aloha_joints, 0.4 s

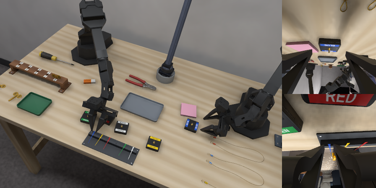R joints 48 31 95 -57 31 85, 501 -116 35, 69 10 -72, -14 99 1, 18. L joints 12 -12 157 73 47 -131, 237 286 51, 7 -73 -68, 100 9 0, 66. Camera 932 249 849, -64 -26 -72, -46 88 9
[0.207, -0.218, 2.742, 1.275, 0.827, -2.294, 1.00, 0.834, 0.537, 1.651, -1.003, 0.547, 1.476, 0.27]

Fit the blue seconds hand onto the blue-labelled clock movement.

[0.245, -0.164, 2.744, 1.354, 0.797, -2.365, 1.00, 0.834, 0.542, 1.641, -1.001, 0.547, 1.472, 0.27]
